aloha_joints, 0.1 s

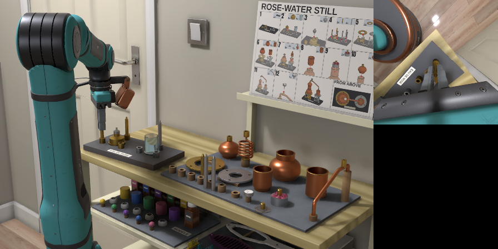R joints -51 -12 120 0 72 69, 350 358 79, -1 1 -100, 31 95 0, 10. Camera -443 -1133 598, 58 76 -29, 80 -61 0
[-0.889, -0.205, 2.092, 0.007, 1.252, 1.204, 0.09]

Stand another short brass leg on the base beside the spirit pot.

[-0.887, -0.204, 2.093, 0.008, 1.251, 1.202, 0.20]
